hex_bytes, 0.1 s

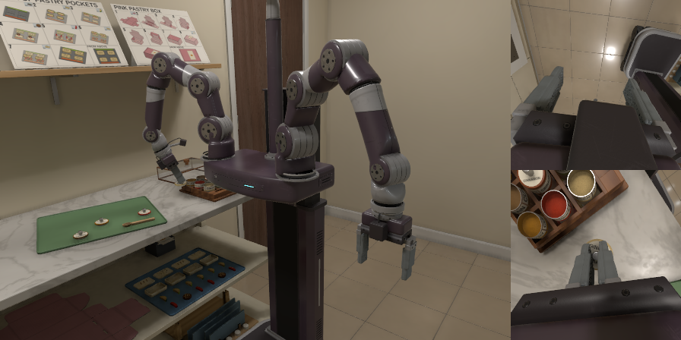R -330 440 1453, 39 91 16, 39 -1 -92, 12. L 271 444 737, 0 100 0, -71 0 71, 94. Base. Camera 542, -1 27 96, 100 4 0

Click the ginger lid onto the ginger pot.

8D878385F78280190CFFE800800800800800800000800800800
